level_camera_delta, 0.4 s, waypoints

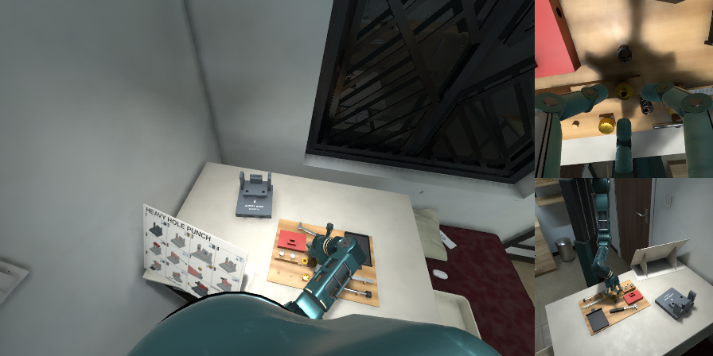R 198 839 282, 0 100 -1, 62 -1 -78, 43, tips 0 -29 153, 26 15 153, -26 15 152. Base. Head -26 50. Camera 902, 0 77 64, 100 0 0

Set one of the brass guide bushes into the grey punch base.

R500521500500500500489t500503500i497498500m504498500 B501500500
